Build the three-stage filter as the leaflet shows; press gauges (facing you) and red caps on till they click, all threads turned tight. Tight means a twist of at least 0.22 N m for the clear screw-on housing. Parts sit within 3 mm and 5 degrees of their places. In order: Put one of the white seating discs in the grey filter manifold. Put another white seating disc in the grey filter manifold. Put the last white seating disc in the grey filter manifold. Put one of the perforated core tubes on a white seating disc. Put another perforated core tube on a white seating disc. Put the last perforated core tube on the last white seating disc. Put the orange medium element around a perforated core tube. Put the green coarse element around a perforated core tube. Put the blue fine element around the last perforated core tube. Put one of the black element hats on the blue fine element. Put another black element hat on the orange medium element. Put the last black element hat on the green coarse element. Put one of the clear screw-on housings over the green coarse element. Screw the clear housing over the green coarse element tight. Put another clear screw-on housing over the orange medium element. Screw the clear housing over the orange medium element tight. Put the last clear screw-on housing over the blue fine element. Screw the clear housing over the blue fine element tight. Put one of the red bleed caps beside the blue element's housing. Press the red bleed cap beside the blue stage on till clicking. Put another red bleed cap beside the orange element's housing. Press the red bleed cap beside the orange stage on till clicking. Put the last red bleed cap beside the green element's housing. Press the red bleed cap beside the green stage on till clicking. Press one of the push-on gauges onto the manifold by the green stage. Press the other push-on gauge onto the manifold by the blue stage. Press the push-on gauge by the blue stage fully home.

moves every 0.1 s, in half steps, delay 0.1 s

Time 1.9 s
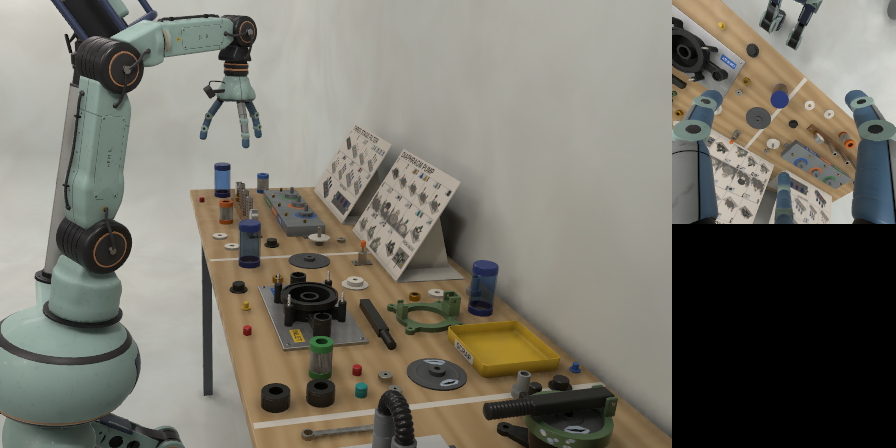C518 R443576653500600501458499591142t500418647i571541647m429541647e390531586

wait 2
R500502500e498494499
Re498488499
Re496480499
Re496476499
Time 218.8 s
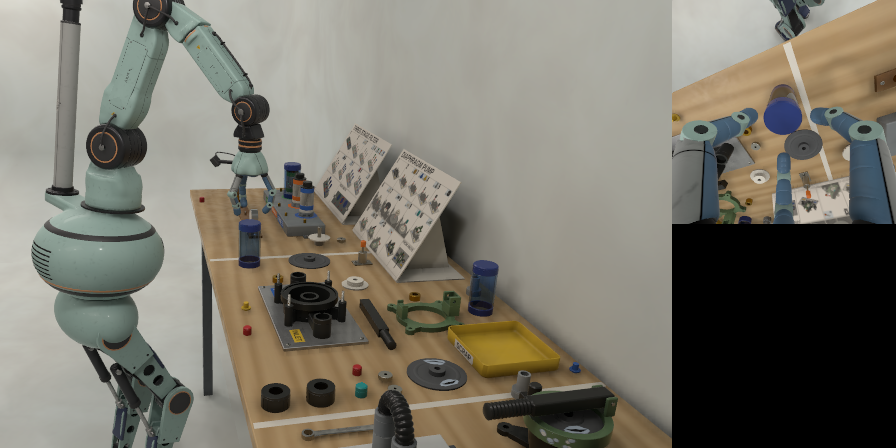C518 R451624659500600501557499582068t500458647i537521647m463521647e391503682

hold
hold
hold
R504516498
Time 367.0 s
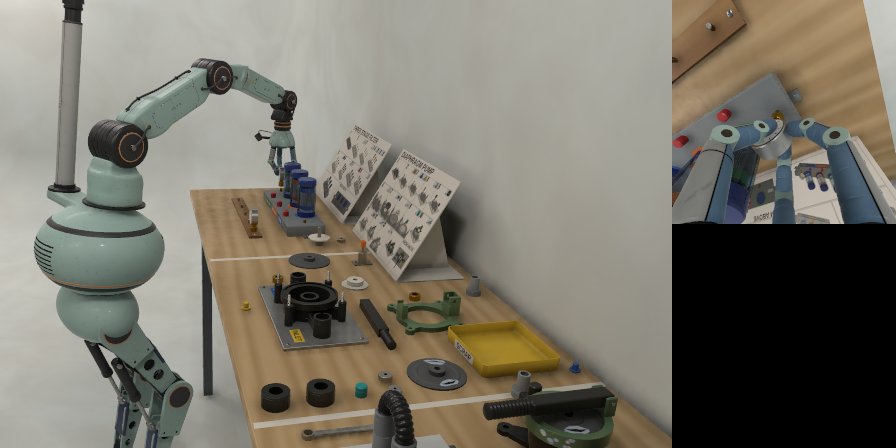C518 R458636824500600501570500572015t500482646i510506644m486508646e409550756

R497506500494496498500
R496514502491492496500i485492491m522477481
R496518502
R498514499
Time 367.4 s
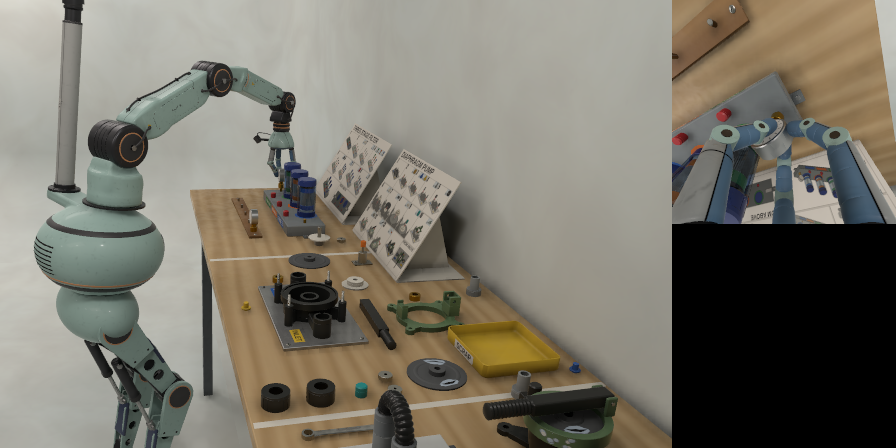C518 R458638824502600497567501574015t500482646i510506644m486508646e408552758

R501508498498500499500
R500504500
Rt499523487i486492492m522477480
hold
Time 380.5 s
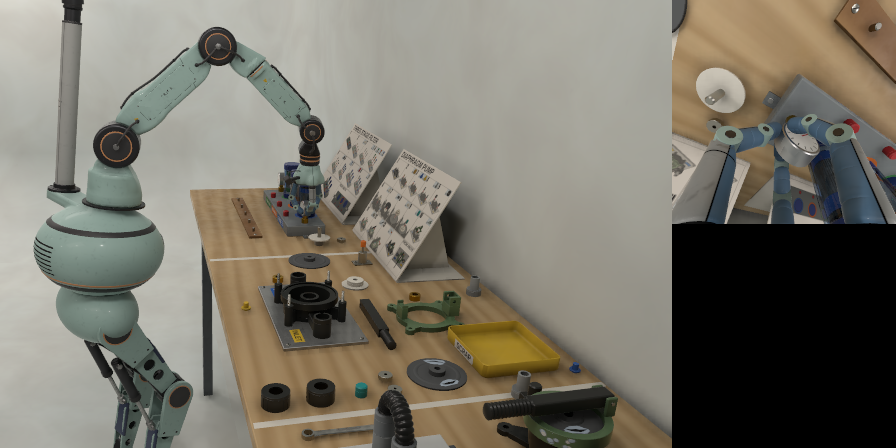C518 R487643726499600507466493594012t500489644i515504644m485505644e421526709

R496488505
R496488505
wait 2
R499494502t500508496i488495494m513495494
R500498500t500501500i499500500m501500500
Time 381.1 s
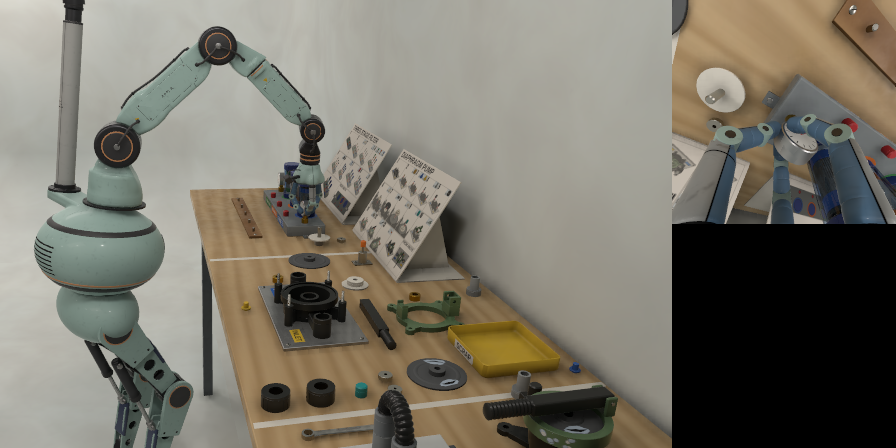C518 R487643726498600506466493594013t500488644i515504644m485504644e421525709

Rt500498500i502501500m498501500
R499500502t500496500i503502500m497502500
Rt500489500i507506500m493506500
Rt500487501i508508501m492509501
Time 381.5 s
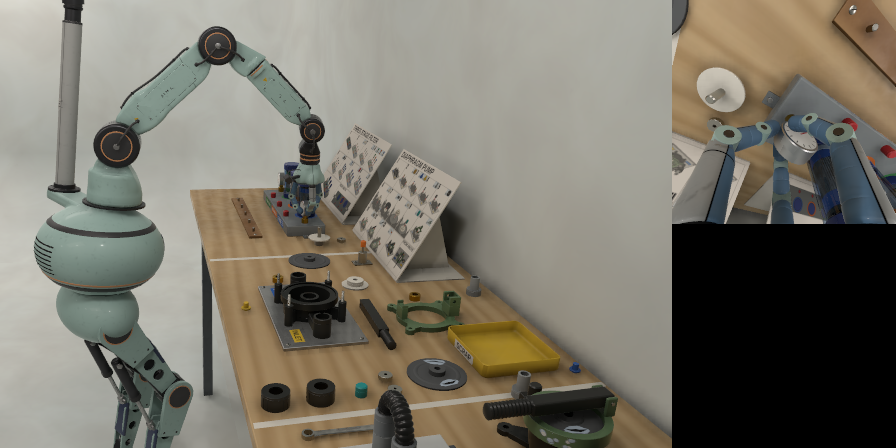C518 R487643727499600507466493594019t500485645i518505645m482505645e421525709

Rt500490501i505507501m495507501
Rt500496501i502504501m498504501
R500496500t500493501i506505501m495504501
R500476500t500488501i510507501m490506501
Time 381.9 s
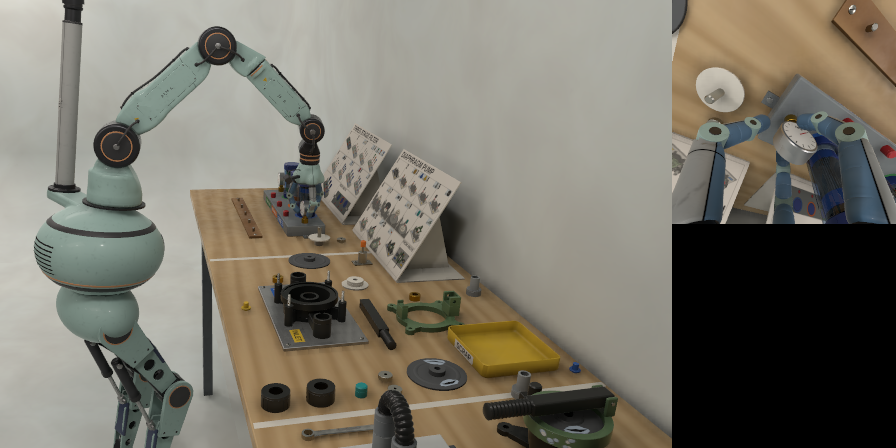C518 R486643727499600507466493594038t500473646i523512646m476513646e421525709

R500452500
R492430504498508499500t500493500
R479418512497518500500i503502500m497502500
R456422523497524500500
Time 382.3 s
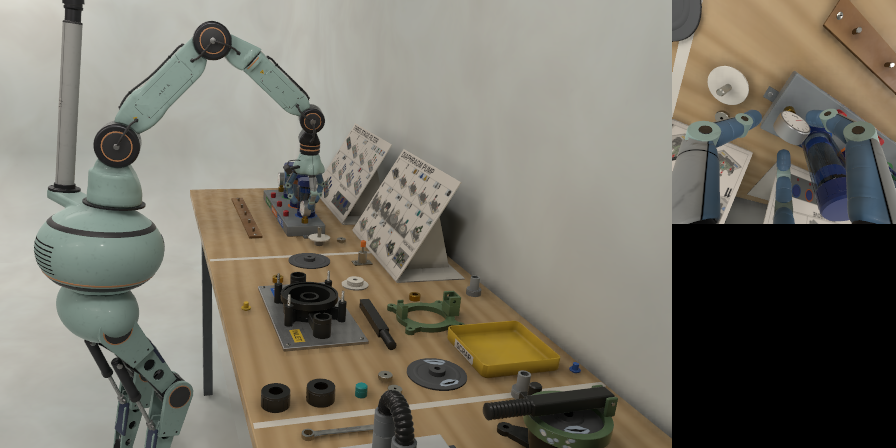C518 R485631727499600506470494595060t500462647i533519647m467518647e414519708

R436434533497526500500
R423450541497526500500
R418462544496528502500
R417472543496528502500
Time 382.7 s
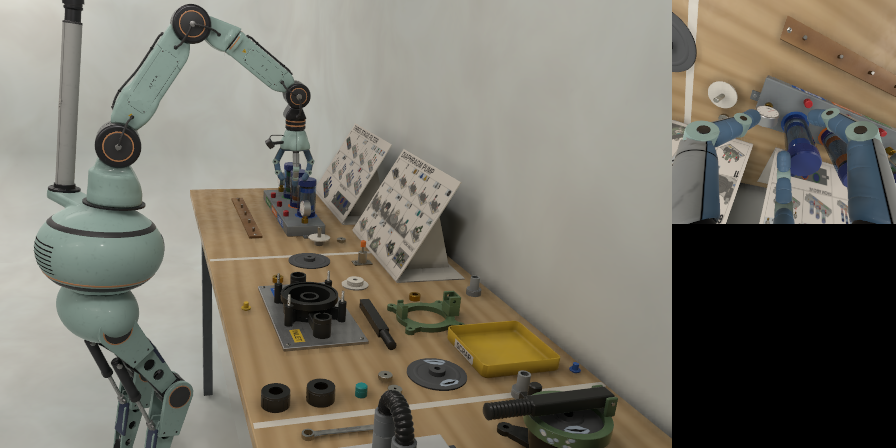C518 R471618735501600504490496599062t500461647i534519647m466519647e398509709

R415476545496528502500
R414476546496528502500
R415476545499528502500
R426480540499524502500
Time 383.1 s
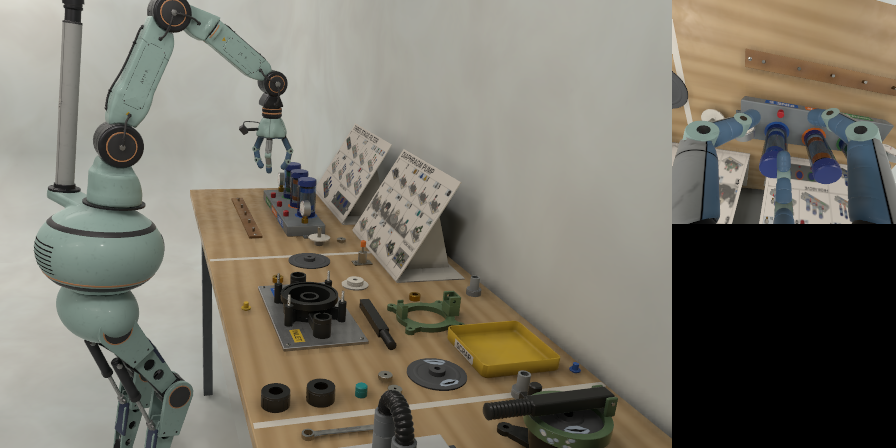C518 R453612745501600501511499599062t500461647i534519647m466519647e385504708

R439484532499518502500
R462490522499512502500
R482496511500506503500
R494500505500502503500
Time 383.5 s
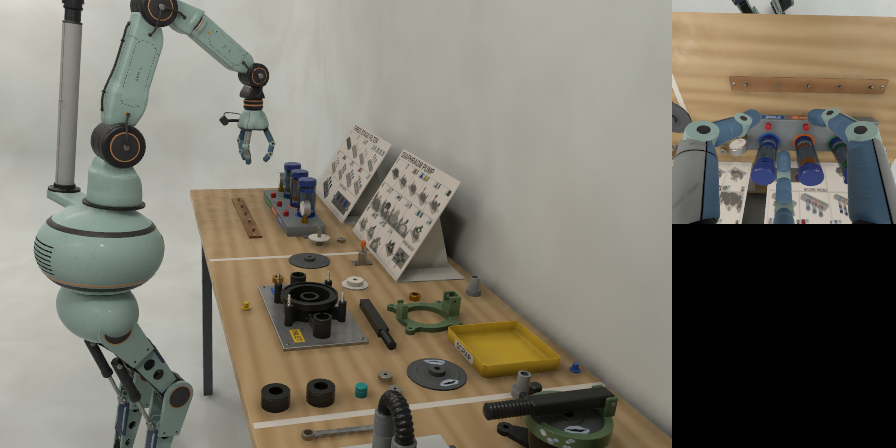C518 R441609751501600500524500597062t500461647i534519647m466519647e380502707

R497500500
hold
hold
R500500500500502500500
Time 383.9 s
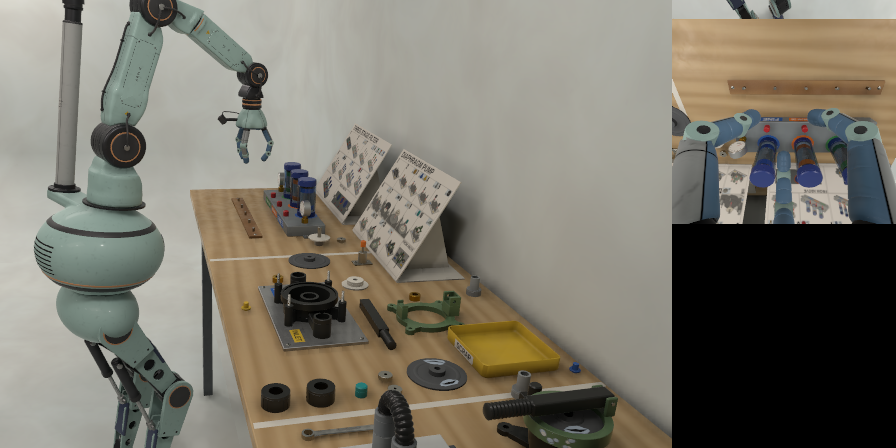C518 R440609751500600500524500597062t500461647i534519647m466519647e380502707

hold
R500500500500500500500
hold
R504500498500498500500t500506500i494497500m505497500
R521504491500492500500t500503499i495497499m504498499
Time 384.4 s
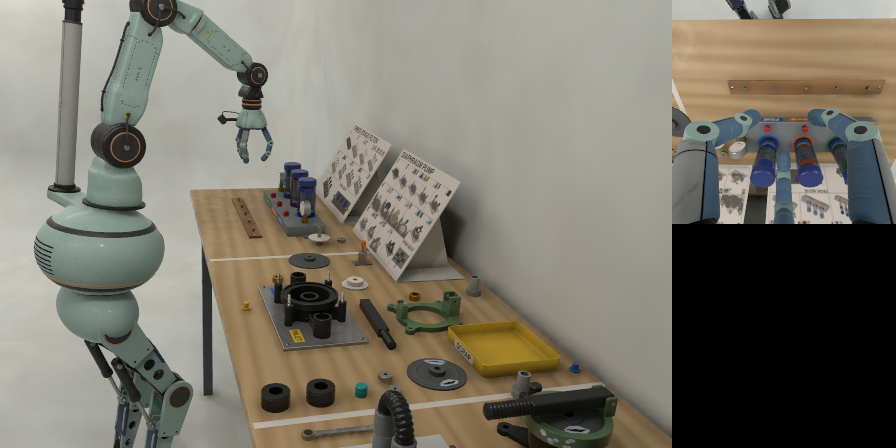C518 R441609751500600500524500597062t500461647i534519647m466519647e380502707

R543508479500486500500t500515496i481489494m519489494
R565510468500478500500t500505500i495497500m504498500
R579514459500472500500i497498501m503499501
R586514456500470500500t500500502m498501503
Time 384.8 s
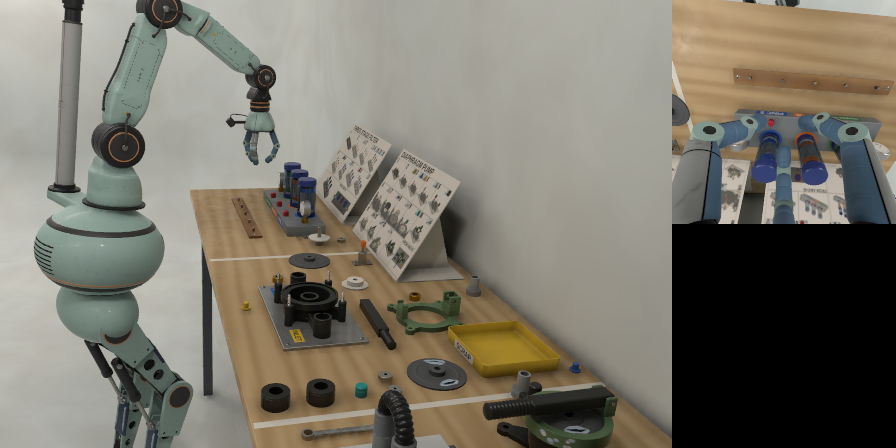C518 R451611746500600500511500599037t500472645i522513645m477513645e388505709

R587514455500470500500t500509498i489493496m512493496
R589518453501468498500t500522491i473485485m527484485
R586522456500468497500t500504499i494497498m506497498
R585528458498468499500t500493503i510506504m491506504
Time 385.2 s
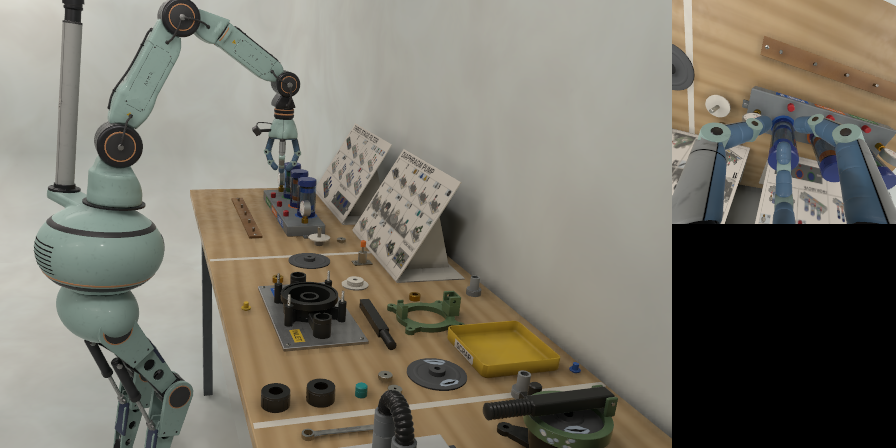C518 R471614736499600501488499599008t500485642i508505639m491505639e401511709

R578534461498470499500i517510508
R560544469501476498500
R536550482501482498500
R516538492500490497500
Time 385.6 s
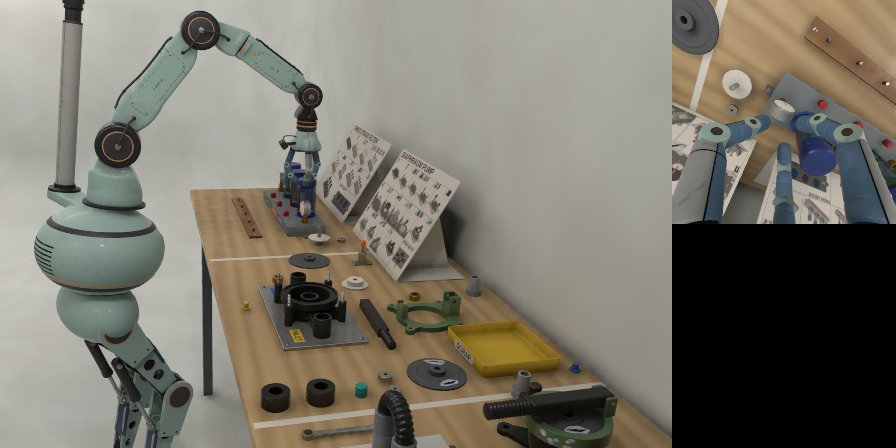C518 R485623728499600501468499595037t500473647i522513646m478513646e413518709

R503520500
R499508502
hold
R500502500
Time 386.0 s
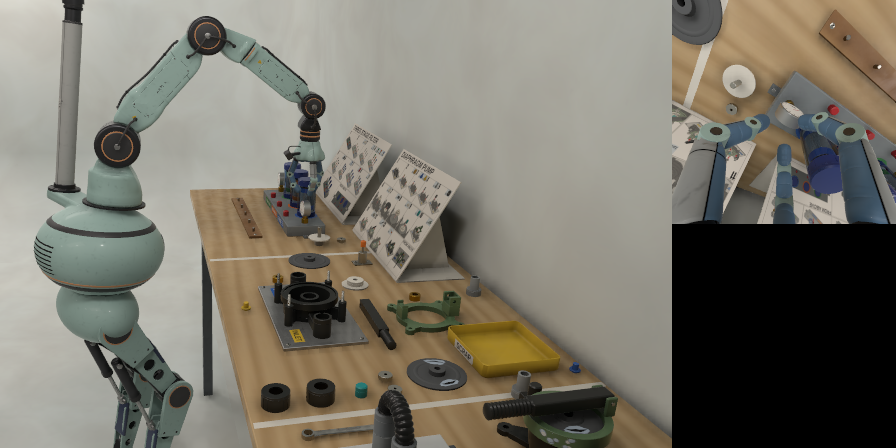C518 R486627727500600500466500594038t500473647i523514646m477514646e414519709

R500502500
hold
hold
R500520500
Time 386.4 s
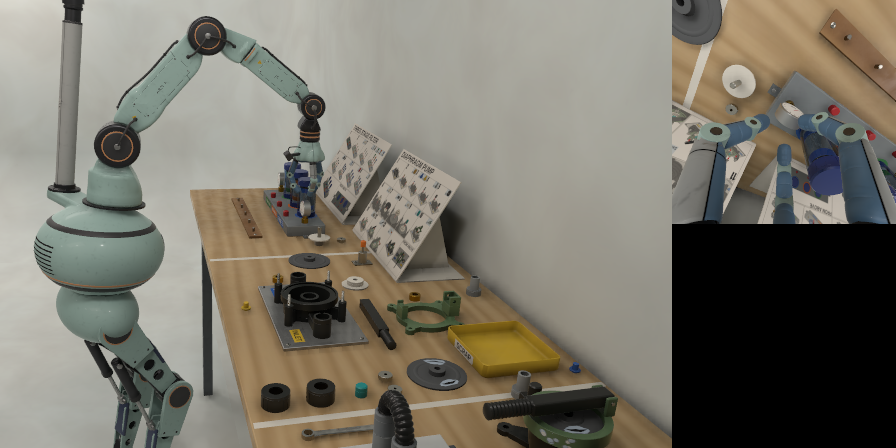C518 R486627727500600500466500594038t500473647i523514646m477514646e414519710

R503540500
R502550501
R502550501
R500540500
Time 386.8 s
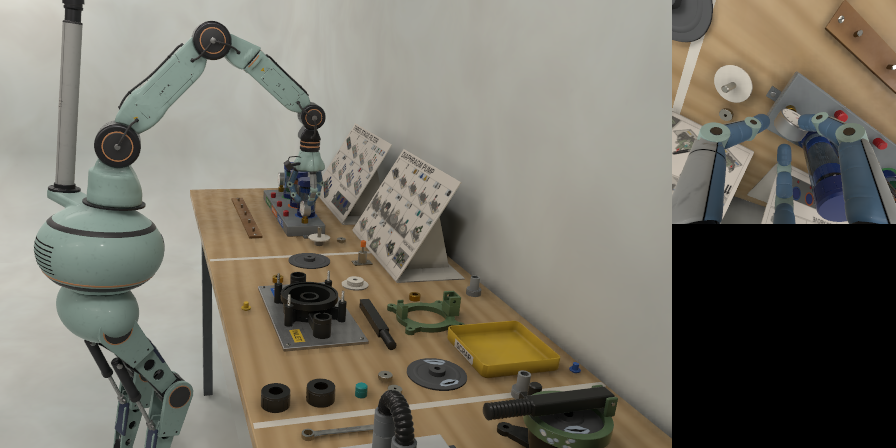C518 R487637728500600500466500594038t500473647i523514646m477514646e418523711

R498526499
R498514499
R500506500
hold
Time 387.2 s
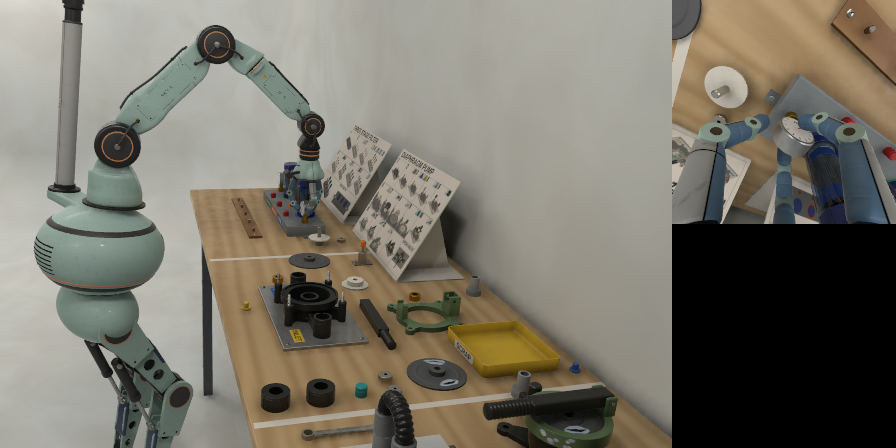C518 R487641727500600500466500594038t500473647i523514646m477514646e420525711

hold
R500500500
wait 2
Rt500505500i496498500m503498500
hold
Rt500505500i496498500m503498500
Rt500505500i496498500m503498500
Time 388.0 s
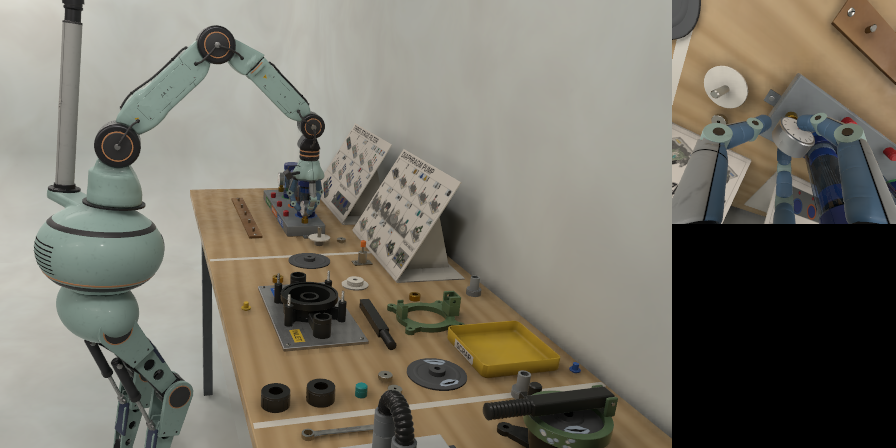C518 R487641728500600500466500594033t500476647i521512646m479513646e420525711

Rt500505500i496498500m503498500
Rt500505500i496498500m503498500
Rt500505500i501500500m504498500
Rt500501500i501500500
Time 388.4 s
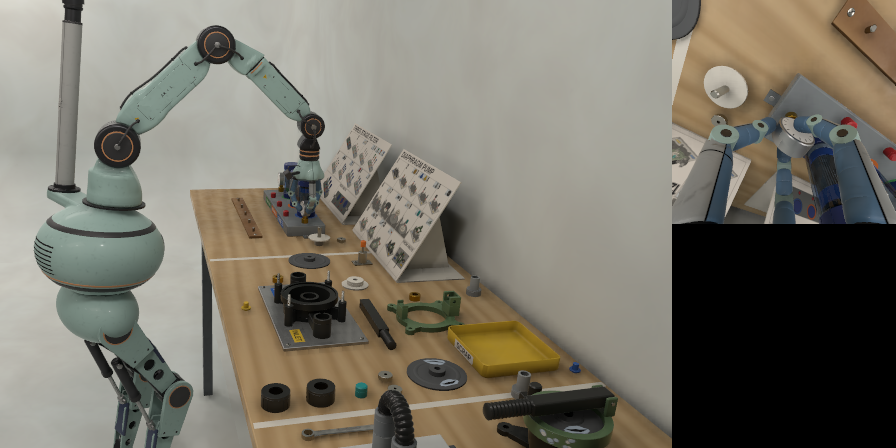C518 R487641727500600500466500594024t500482647i518511647m482510646e420525711

R500500500500504500500m504498500
R500500500500508500500m504497500
R498500499500510500500t500505498i495497498m504498498
R498502499500512500500t500512495i487493494m511493494
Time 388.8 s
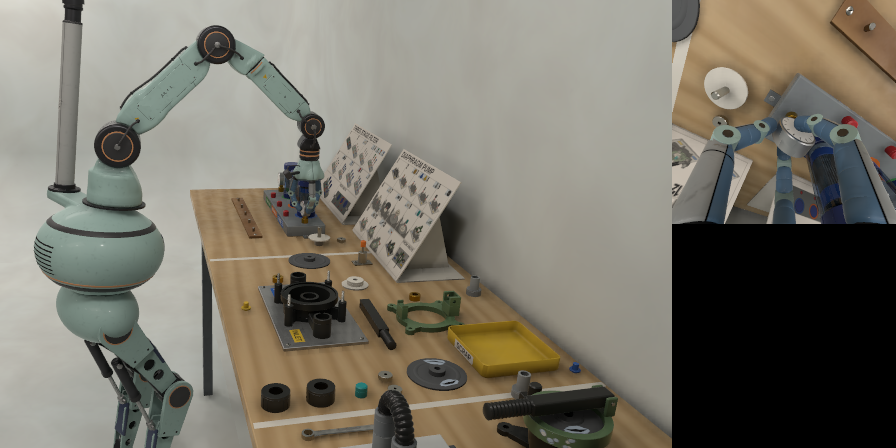C518 R487641727500600500469500595023t500482647i519511647m485509647e420525711

Rt500517492i480489490m517490489
R499500502i481490490m518490489
Rt500516491i480490488m520489487
Rt500518490i478491487m522488485
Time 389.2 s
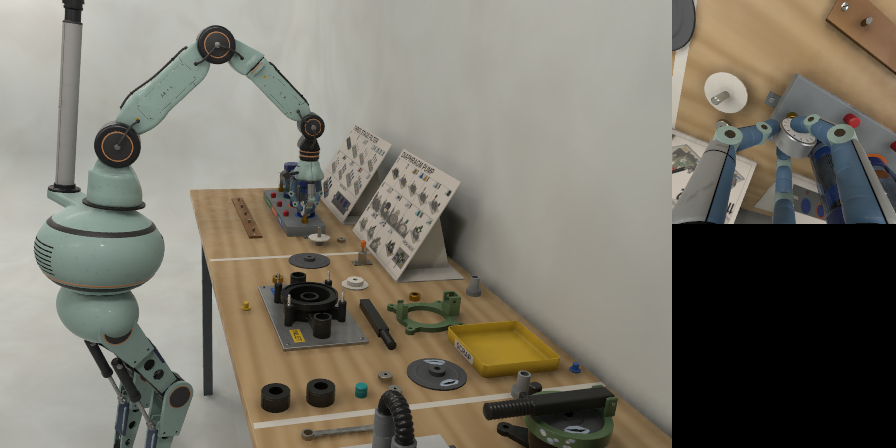C518 R487641727500600500474500596016t500486646i516507645m486508646e420525711

R499498502500502500500t500520489i475490485m524486483
R498498503500510500500
R496498502500516500500
R496498502500520500500i475491485
R496498502500520500500
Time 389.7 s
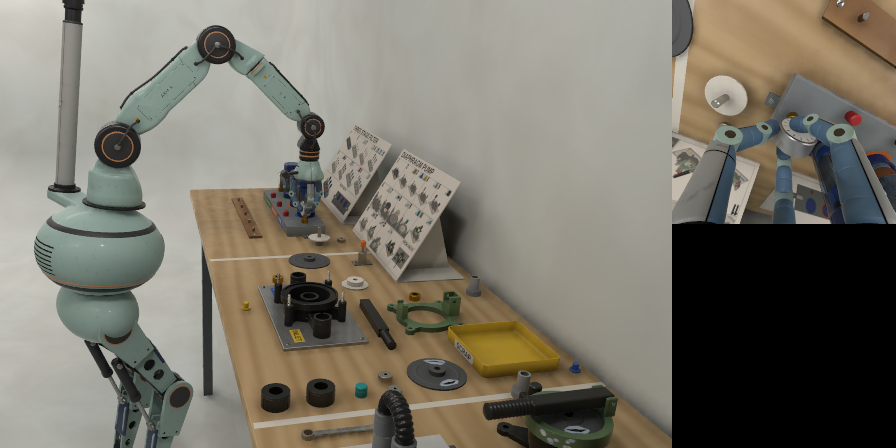C518 R487641727500600500480500598016t500486646i517506645m487508645e420525711

R495498504502514501500
Ri473494485
hold
hold
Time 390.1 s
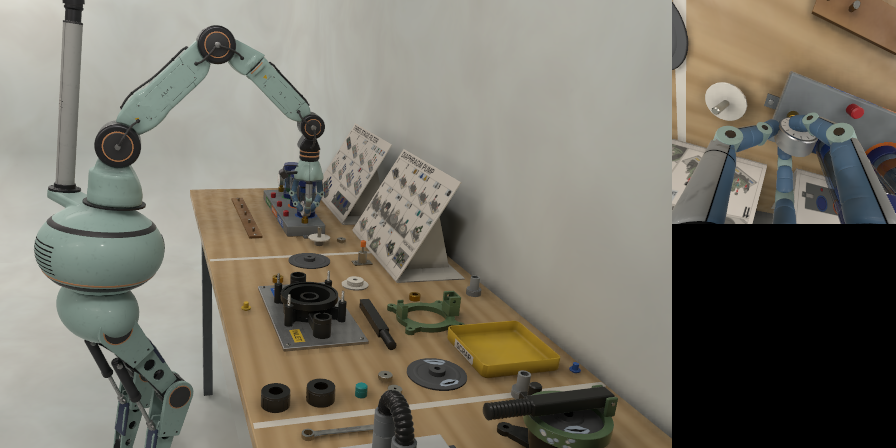C518 R487641727500600500489500599016t500486646i517505645m487509645e420525711

R496500502t500510495i486496494m512491493
R500500500t500501500i500499500m501500500
Rt500498500i502501500m498501500
Rt500496500i503502500m496502500
Rt500489500i507507500m491504500
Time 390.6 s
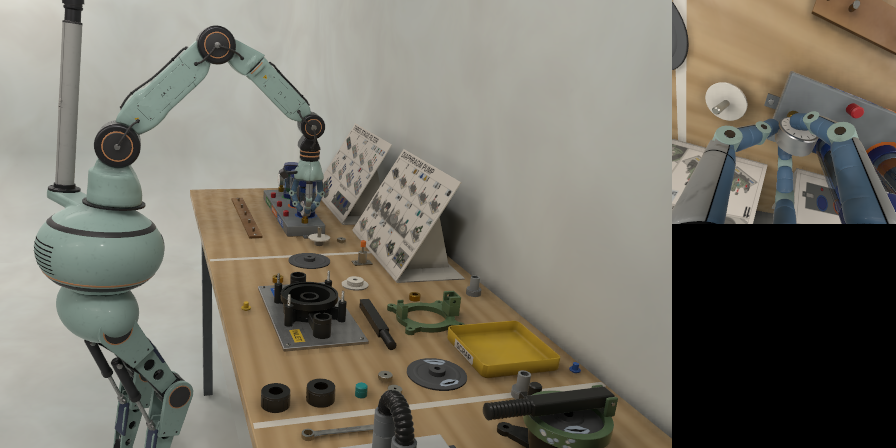C518 R487641727500600500489500599021t500484646i520505646m485510646e420525711

Rt500487500i507509500m490505500
Rt500491501i503506501m493503501
Rt500497500i499503501
R500496500t500494500i504504501m494503501
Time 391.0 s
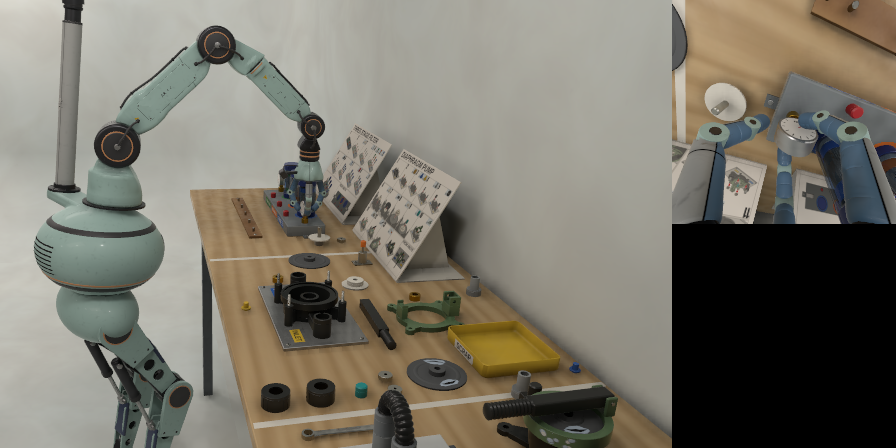C518 R487641727500600501489499599040t500472647i525513646m477514646e420525711

R500472500t500489500i509506500m490506500
R496446502t500489500
R480428510498506499500
R459422522498514499500m497501500
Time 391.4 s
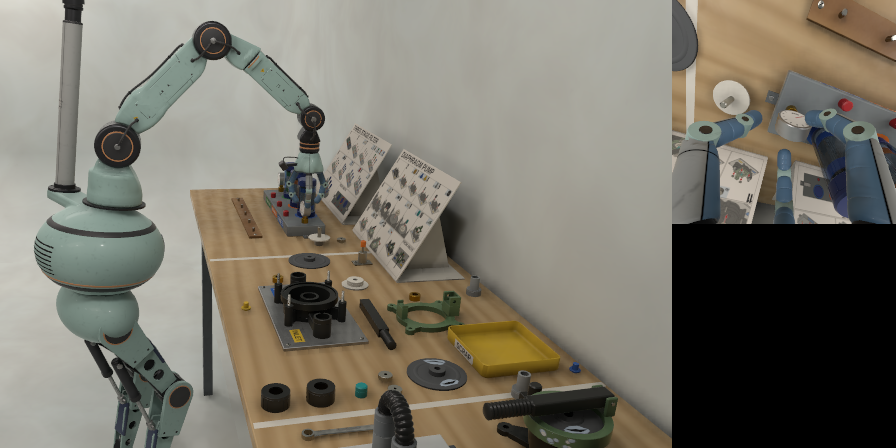C518 R485631728500600500491500600060t500462647i533519647m468519646e415520710

R435432534500518500500
R418446542500518503500
R410458546499518502500
R409464547499520502500
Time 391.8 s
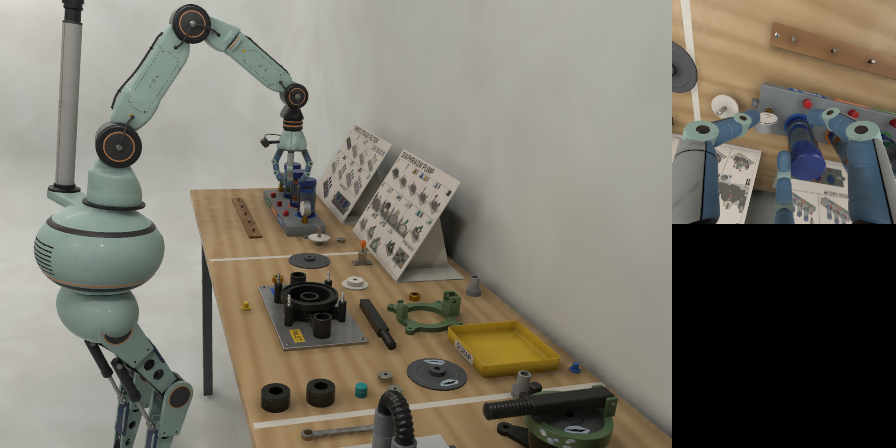C518 R471619735501600500503500600062t500461647i534519647m467519646e403512710

R409468547500520503500
R407468549502520501500
R413470545500518500500
R425474539500514503500
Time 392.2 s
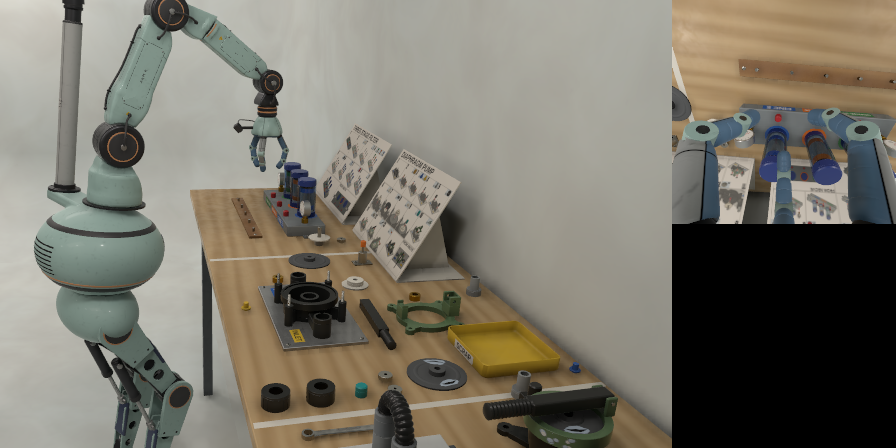C518 R451612746501600500518500598062t500461647i534519647m467519647e388505709

R448484527500510503500
R471492516500506503500
R487496508
R495498504500502500500
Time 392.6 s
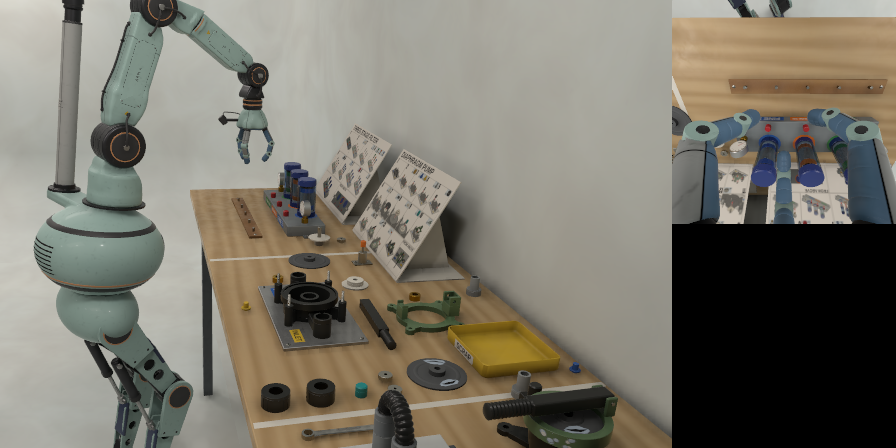C518 R441609751500600500524500597062t500461647i534519647m467519647e380502707

hold
hold
hold
hold
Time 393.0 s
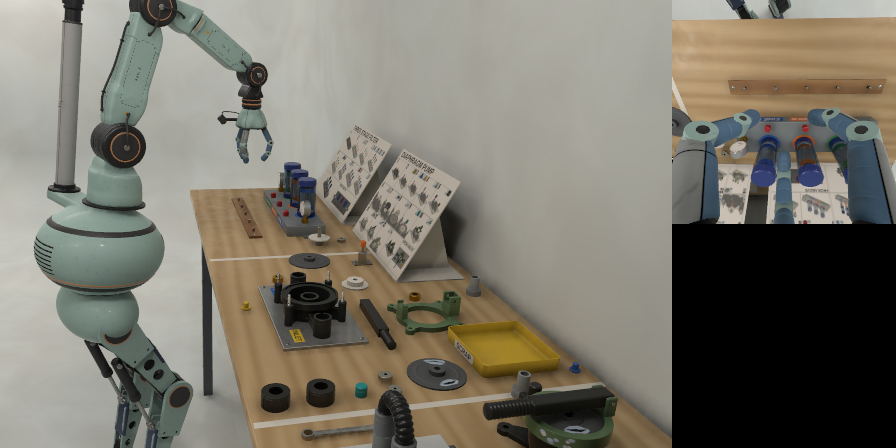C518 R441609751501600500525500597062t500461647i534519647m467519647e380502707

hold
hold
hold
hold
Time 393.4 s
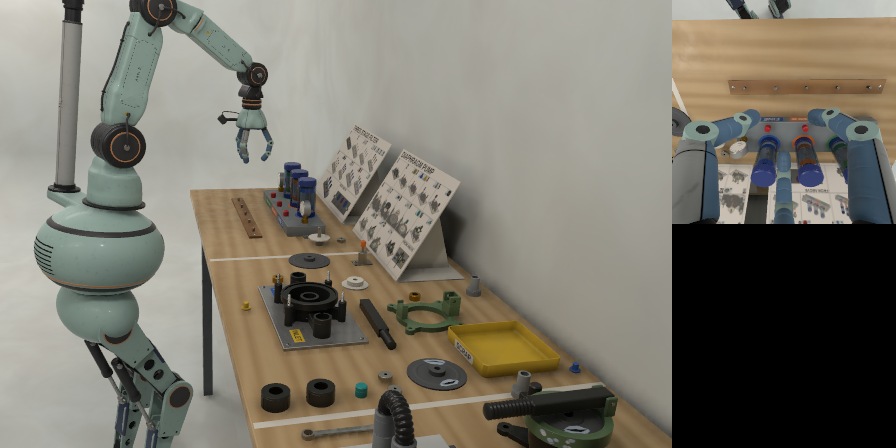C518 R441609751500600500525500597062t500461647i534519647m467519646e380502707

hold
hold
hold
hold
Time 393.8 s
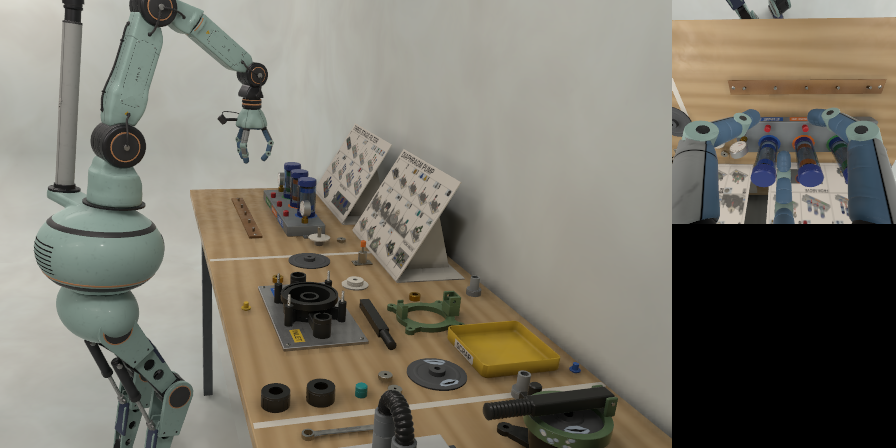C518 R441609751500600500525500597062t500461647i534519647m467519646e380502707

done
